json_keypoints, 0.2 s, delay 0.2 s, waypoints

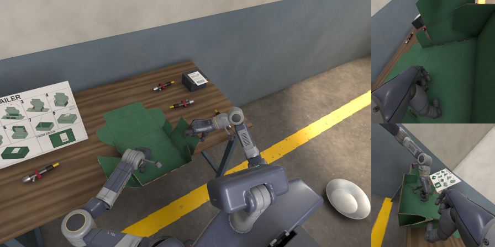R 464 -196 130, 20 36 -91, 45 80 41, 31, tips 15 15 107, 16 78 107, 6 43 74, -10 40 66, -22 39 60. L 539 2 0, 0 0 -100, -65 76 0, 30, tips 16 -16 107, 16 -78 108, 6 -43 74, -10 -40 67, -22 -39 60. Base. Camera -49 333 1085, 48 -45 -75, -60 -79 9
{"right": {"points": [440.3, -238.8, 239.1, 453.2, -216.3, 119.2, 475.8, -176.0, 139.9], "thumb": [15.4, 15.0, 107.2], "index": [15.9, 77.8, 107.4], "middle": [6.2, 43.4, 74.1], "ring": [-9.9, 40.3, 65.6], "little": [-21.5, 38.8, 59.5]}, "left": {"points": [538.2, 2.5, 119.6, 522.6, 21.5, -0.5, 554.9, -16.6, -0.3], "thumb": [15.6, -15.9, 107.1], "index": [15.8, -78.1, 107.7], "middle": [6.2, -43.5, 74.4], "ring": [-9.9, -40.0, 66.6], "little": [-21.5, -38.8, 59.6]}, "base": [0.0, 0.0, 0.000]}

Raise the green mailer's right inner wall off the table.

{"right": {"points": [446.4, -161.0, 239.9, 459.4, -136.8, 120.6, 480.6, -98.4, 140.5], "thumb": [16.3, 16.9, 106.5], "index": [15.6, 78.1, 108.2], "middle": [6.2, 43.1, 74.5], "ring": [-10.2, 40.2, 65.0], "little": [-20.7, 38.8, 59.7]}, "left": {"points": [537.3, 3.7, 112.9, 520.5, 23.6, -7.1, 553.9, -16.0, -7.1], "thumb": [16.1, -13.8, 107.9], "index": [15.0, -78.3, 108.4], "middle": [6.2, -43.2, 74.3], "ring": [-10.2, -40.2, 65.0], "little": [-20.8, -38.8, 59.6]}}
